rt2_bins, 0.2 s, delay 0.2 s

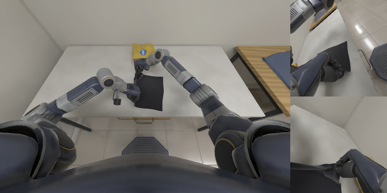R 610 51 883, 0 20 -98, 53 83 17, 0, tips 19 45 124, 23 52 126, 7 44 123, -13 47 122, -28 49 109. L 384 74 880, 0 11 -99, -25 96 11, 0, tips 14 -42 124, 20 -53 124, 4 -51 126, -13 -47 121, -27 -49 109. Base. Head 0 60. Camera 101 1 1415, 50 0 -87, 0 -100 0

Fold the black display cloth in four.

0 128 116 131 137 128 126 255 128 128 128 128 128 128 128 128 128 128 128 128 128 128 128 125 115 132 133 126 132 255 128 128 128 128 128 128 128 128 128 128 128 128 128 128 128 128 128 128 128 128
